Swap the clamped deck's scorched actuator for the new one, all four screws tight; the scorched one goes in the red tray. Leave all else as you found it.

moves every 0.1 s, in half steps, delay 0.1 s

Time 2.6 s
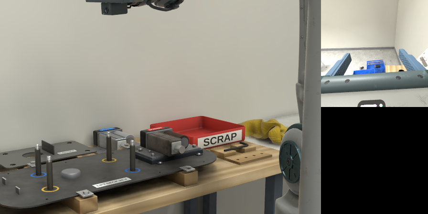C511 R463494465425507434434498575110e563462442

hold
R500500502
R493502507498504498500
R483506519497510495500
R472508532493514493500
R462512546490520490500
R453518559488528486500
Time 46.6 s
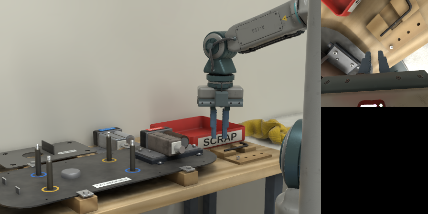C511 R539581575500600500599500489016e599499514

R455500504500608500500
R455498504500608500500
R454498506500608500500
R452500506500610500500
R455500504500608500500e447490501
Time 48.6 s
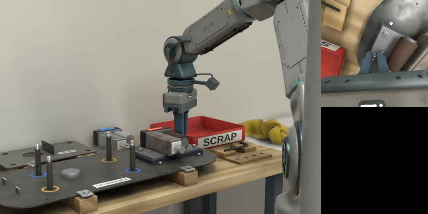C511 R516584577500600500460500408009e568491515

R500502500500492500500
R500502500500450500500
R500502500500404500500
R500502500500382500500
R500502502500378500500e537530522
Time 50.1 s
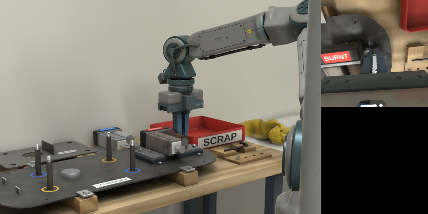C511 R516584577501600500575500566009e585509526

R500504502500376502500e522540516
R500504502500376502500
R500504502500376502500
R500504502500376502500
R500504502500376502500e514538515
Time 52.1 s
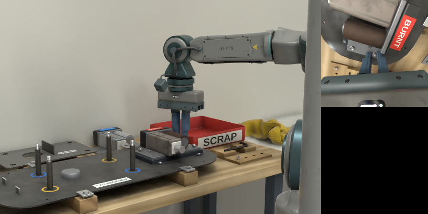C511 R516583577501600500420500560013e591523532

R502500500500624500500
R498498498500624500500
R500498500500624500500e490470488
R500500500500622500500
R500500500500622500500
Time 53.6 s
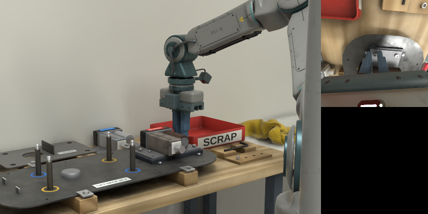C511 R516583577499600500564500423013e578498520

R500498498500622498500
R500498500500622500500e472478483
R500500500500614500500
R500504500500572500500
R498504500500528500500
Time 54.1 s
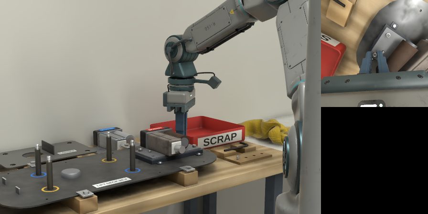C511 R516584577500600500465500406013e570492516

R502504500
hold
hold
hold
R500500500500500500487
hold
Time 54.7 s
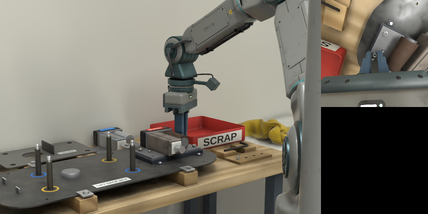C511 R516584577500600500460500408013e569491515

hold
hold
R500500500500472500500
R500500500500426500500
R500500500500390500500
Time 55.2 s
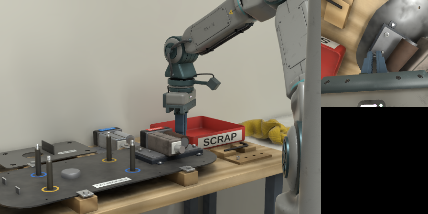C511 R516584577500600500474500404008e569492516

R500500500500378500500e535526520
R500500500500378500500
R500500500500378502500
R500500500500378502500
R500500500500378500500
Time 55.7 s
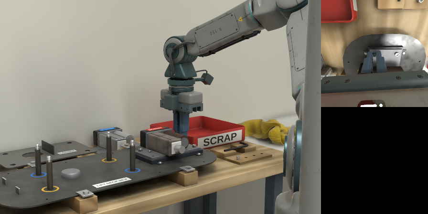C511 R516584577500600500574500433008e577498520

R500502500500376500500e529536521
R500502500500376500500
R500502500500378502500
R500502500500378502500
R500502502500378500500
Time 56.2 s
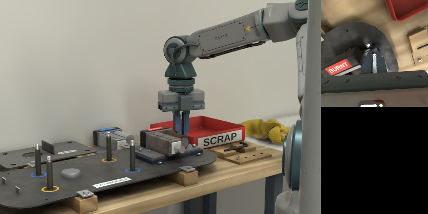C511 R516584577500600500593500538008e584506525

R500502502500376500500e519540517
R500502502500376500500
R500502502500378502500
R500502502500378502500
R500504502500378500500e512536514
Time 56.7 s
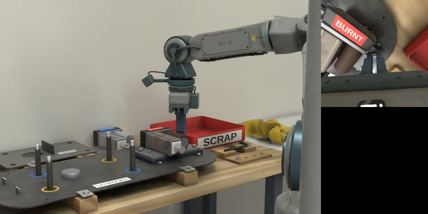C511 R517584577500600500506500600008e589515529

R500504502500376500500
R500504502500376500500
R500504502500378500500
R500504502500378500500e508534512
R500504502500376502500
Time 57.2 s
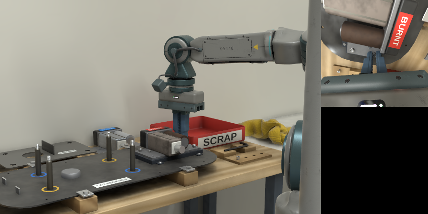C511 R517584577500600500413500549008e592523532

R500504502500376502500
R500504502500378500500
R500504502500378500500e501528508
R500504502500430500510
R500502502500526500505
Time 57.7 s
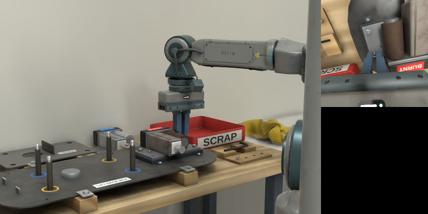C511 R517584577500600500416500445008e593530534

R498500500500596500500
R498496498500620498500e495474493
R500498498500624498500
R500500500500624500500
R500500500500622500500e495474491
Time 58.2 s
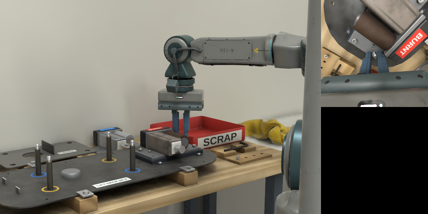C511 R517584577500600500405500530013e592526533

R500500500500622500500
R500500500500624500500
R500498498500624500500e492470488
R500498500500622498500
R500500500500622498500
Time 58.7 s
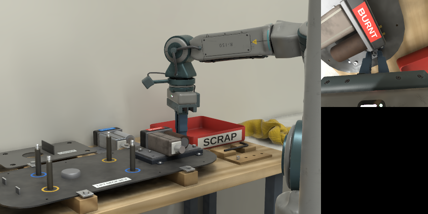C511 R517584577500600500486500599013e590518530

R500500500500624500500e490470488
R500498500502624500500
R500498500500622500500
R498500498500622500500
R500500500500624500500e482470485
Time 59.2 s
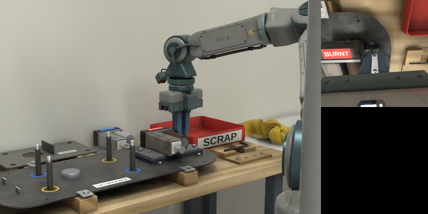C511 R516584577500600500583500556013e586509526

R500498500500622498500
R500498500500622498500
R500500500500622500500
R500500500500624500500
R502500500500624500500e474472483
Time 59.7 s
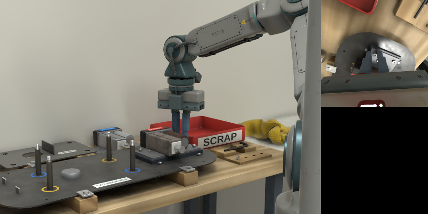C511 R516584577500600500586500449013e580501522

R500498500500622500500
R500498500500622500500
R498498500500622498500
R500500498500622498500e470480483
R502500500500596500500
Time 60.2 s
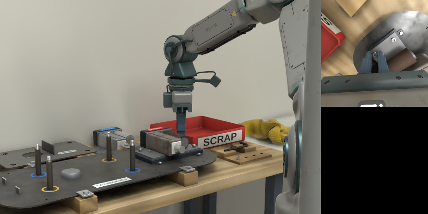C511 R516584577500600500492500400013e572493517

R502502500500548500500
R498504500
R500504500500500500500
hold
hold
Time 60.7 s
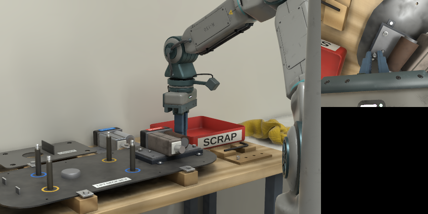C511 R517584577500600500460500408013e569492516

hold
R500500500500500500487
hold
hold
hold
R500500500500474500500
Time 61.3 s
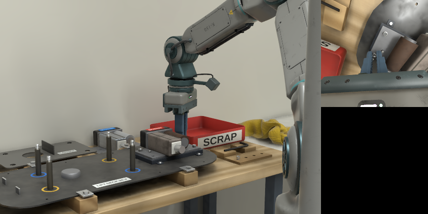C511 R516584577500600500460500408009e569492516

R500500500500426500500
R500500500500390500500
R500500500500378500500
R500500500500378500500
R500500500500378502500e535530520
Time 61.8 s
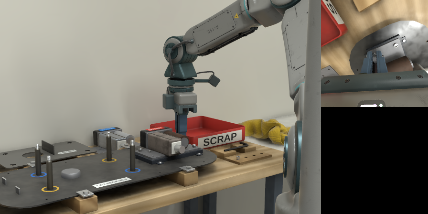C511 R516584577500600500538500407009e574495518

R500500500500378502500
R500500500500378500500
R500500500500378500500
R500500500500376500500e527536521
R500500500500376502500
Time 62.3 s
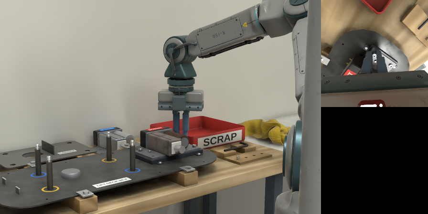C511 R516584577500600500600500494009e582503523

R500500500500378502500
R498500500500378500500
R498502500500376500500
R498502500500376502500e519540517
R498502500500378502500
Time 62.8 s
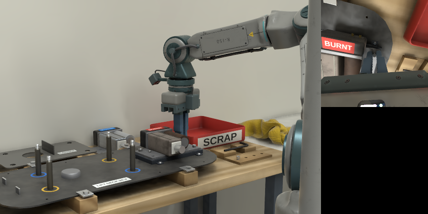C511 R517584577501600500548499587009e587511527

R498502500500378502500
R498502500500376500500
R498502500498376500500e510536514
R498502500498378500500
R498502500498378502500
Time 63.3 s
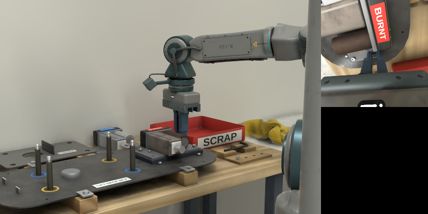C511 R517584577501600500442500582009e591520531

R498502500500376502500e509534510
R498502500500376502500
R498502500500378502500
R498502500500378500500
R498502502500376500500e501526508
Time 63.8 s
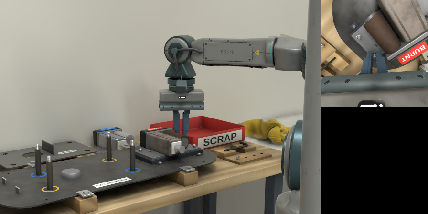C511 R517584577500600500401500484009e593528533

R498502500500430500500
R498502500500526500500
R498502500500596500510e499484496
R498502500500620500504
R498502500500622500500
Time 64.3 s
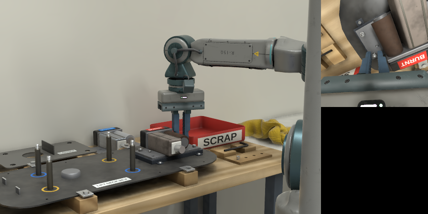C511 R517584577501600500401501485017e593529534

R496500499500624500500e493474493
R500498500500624500500
R500498500500624500500
R500500500500622500500e493472491
R500500500500622500500
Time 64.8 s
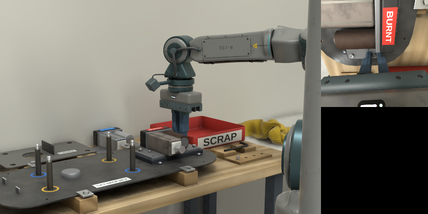C511 R516584577500600500444500583013e591522531

R500500500500624500500
R500500500500624498500e488470488
R500498500500622498500
R500500500500622500500
R500498498502624500500
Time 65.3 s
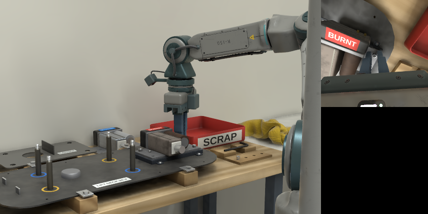C511 R516584577500600500550500586013e588514528

R498500500500624500500e484468485
R500500500500622500500
R502500500500622500500
R500498500500622498500
R498498500500624498500e474472483
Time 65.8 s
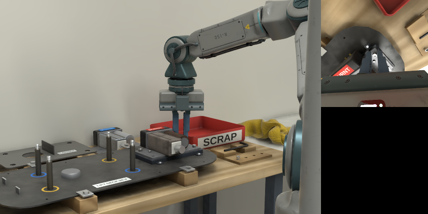C511 R516584577500600500600500492013e583505524

R500500500500624500500
R502500500500622500500
R500498500500622500500
R498498500500622500500
R500498500500622500500
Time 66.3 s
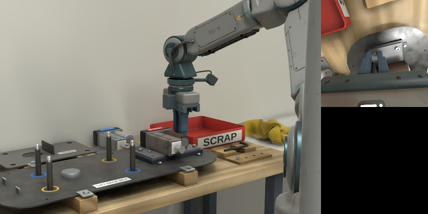C511 R516584577500600500536500407013e576497519

R500500500500622500500e470478485
R500500500500570500487
R500500500500474500500
R500500498500404500500
R500500498500380500500
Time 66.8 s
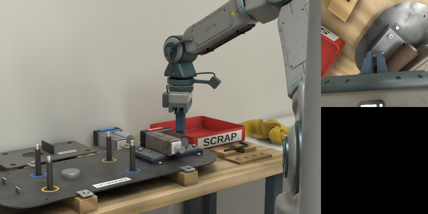C511 R516584577500600500494500400009e571493517

R500500500500376500500e535530522
R500500500500376500500
R500502500500378500500
R500502502500378500500
R500502502500376502500
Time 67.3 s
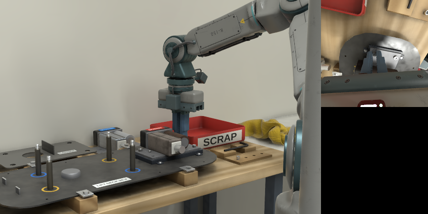C511 R516584577500600500587500451009e579500521

R500502502500376502500e529538519
R498502502500378502500
R498502502500378502500
R498502502500378502500
R498502502500376502500e519538517
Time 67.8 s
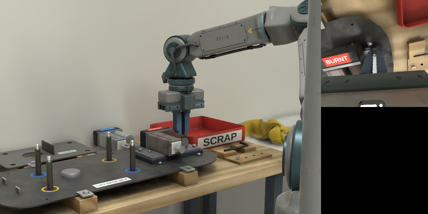C511 R517583577500600500582500557008e586509526

R498502502500376502500
R498504502500378502500
R498504500500378502500e514536515
R496504499500376502500
R496504499500376502500
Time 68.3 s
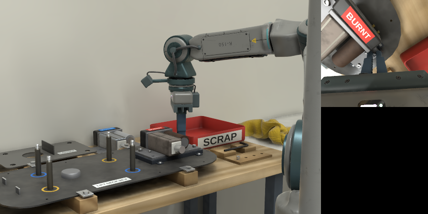C511 R517583577501600500484500599008e590517530

R496504499500376502500e510536512
R496504499500378502500
R496504499500378502500
R496504499500376500500
R498504500498376500500e502532511
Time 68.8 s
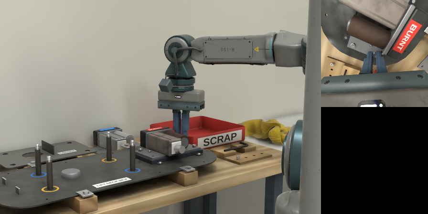C511 R517583577500600501404500528008e592525532

R498504500498376500500
R498504500500378502500
R498504500500404502500e503524507
R498504500500452500500
R498504500500486500500
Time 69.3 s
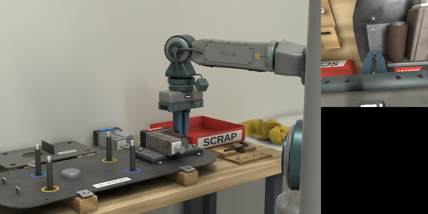C511 R517583577500600500423500436008e593532534

hold
hold
R498504500500550500510
R498504500500600500505
R498504500500622500500e497480495
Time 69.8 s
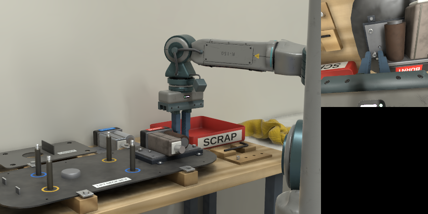C511 R517583577500600500412500453017e593532534

R498500498500624500500
R500500500500624500500
R500500500500624500500
R500500500500624500500e493476493
R500500498500622500500
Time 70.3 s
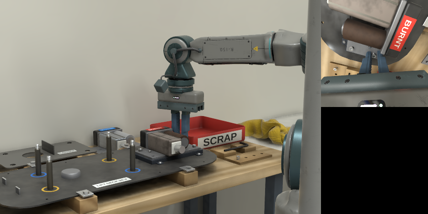C511 R516584577500600500420500560013e592524532

R500500500500622500500
R500498500500624500500
R496500499500624500500e490472490
R498500500500622500500
R500500500500622500500
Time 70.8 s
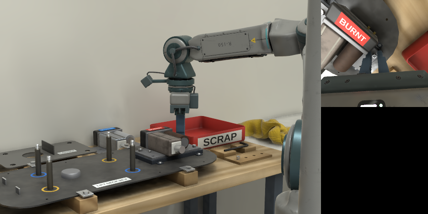C511 R516584577500600500519500598013e590517530

R500498500500622500500
R498500500500624500500
R500500500500624498500e482470485
R500498500500622498500
R500498500500622500500
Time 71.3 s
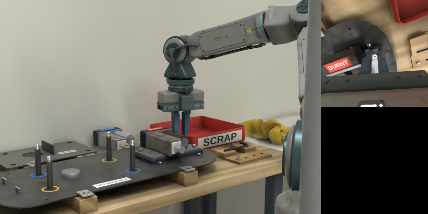C511 R516584577500600500597500525013e585508526

R500498500502624500500
R500500500500624500500
R500500498500622500500e476472484
R500500500500622500500
R500498500500622500500
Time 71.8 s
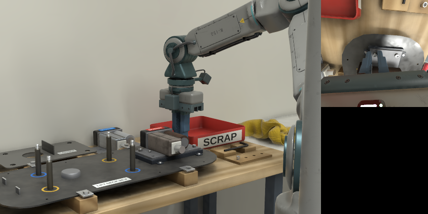C511 R516584577500600500565500424013e579499521

R500498500500622500500
R500498498500622500500
R500500500500606500487
R500500500500524500500e498500502
R502500500498434500500
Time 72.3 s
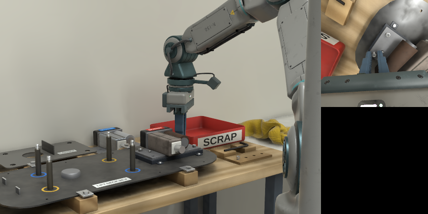C511 R516584577500600501471500404009e571492516

R500500498498386500500
R500500500500376500500
R500500500500376500500
R500500500500376500500e533532520
R500500500500376502500
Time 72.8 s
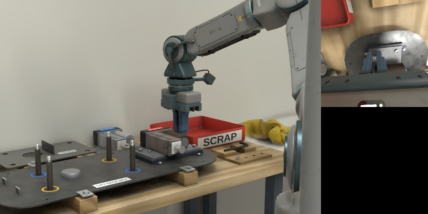C511 R516584577500600500566499425009e577498520

R500500502500378502500
R500500502500378502500
R498502502500378500500
R498502502502376502500e525538518
R498502502500376502500
